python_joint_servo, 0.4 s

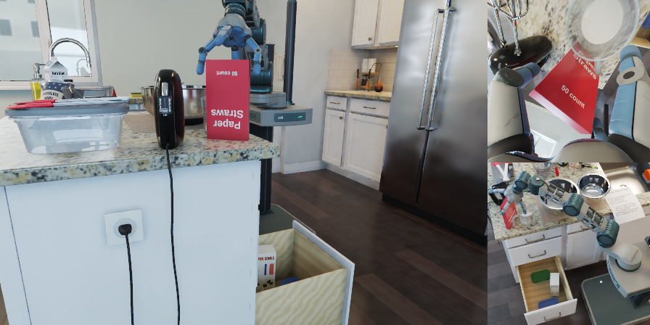R joints 50 -14 46 34 -1 72 -89, 669 -483 963, 40 -28 -88, 57 82 0, 139, tips 0 -79 157, 114 0 146, 0 79 158, -117 0 144. Torso joints 584. Camera 1539 -826 957, -88 40 -27, 41 91 1
arm.servo_j([0.867, -0.244, 0.803, 0.588, -0.020, 1.248, -1.561])
arm.gripper.move(0.139)
arm.move_thumb(0.000, -0.079, 0.157)
arm.move_index(0.114, 0.000, 0.146)
arm.move_middle(0.000, 0.079, 0.158)
arm.move_ring(-0.117, 0.000, 0.144)
torso.move(0.584)

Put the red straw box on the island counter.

arm.servo_j([0.852, -0.232, 0.738, 0.593, -0.001, 1.314, -1.579])
arm.gripper.move(0.156)
arm.move_thumb(0.000, -0.087, 0.157)
arm.move_index(0.123, 0.000, 0.138)
arm.move_middle(0.000, 0.087, 0.158)
arm.move_ring(-0.123, 0.000, 0.138)
